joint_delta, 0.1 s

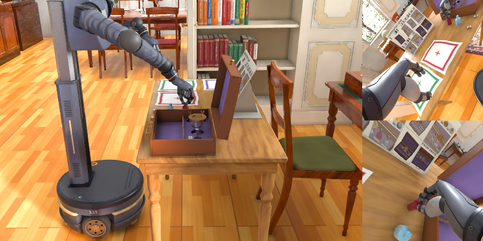R joints 75 47 -114 104 26 -58 98, 531 -226 84, 0 0 -100, 98 -18 0, 4, tips 15 36 124, 24 55 126, 6 55 125, -10 41 56, -21 40 52. L joints -27 47 17 144 54 -74 0, 331 268 205, 0 0 -100, -86 51 0, 52, tips 15 -13 125, 23 -81 126, 6 -80 125, -10 -40 66, -22 -39 59. Torso joints 770. Base. Camera 500 -2034 742, 0 92 -39, 100 -1 -2

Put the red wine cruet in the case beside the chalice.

R527513502526524486485496t501513496i498492497m500495497r500502499l500501499 L500500500500500500500500t500500500m500500500r500500500l500500500 B500500500
